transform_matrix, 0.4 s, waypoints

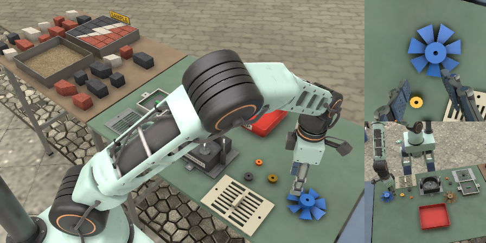R 502 -243 69, 0 1 -100, -88 -47 0, 56. Base. Camera -88 -404 812, 52 52 -68, 67 -74 -6
matrix: 0.473 -0.881 -0.002 0.502 -0.881 -0.473 0.011 -0.243 -0.010 -0.004 -1.000 0.069; gripper: 0.056
base: 0.000 0.000 0.000

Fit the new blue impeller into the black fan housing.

matrix: 0.358 -0.934 -0.003 0.492 -0.934 -0.358 0.010 -0.294 -0.010 -0.001 -1.000 0.064
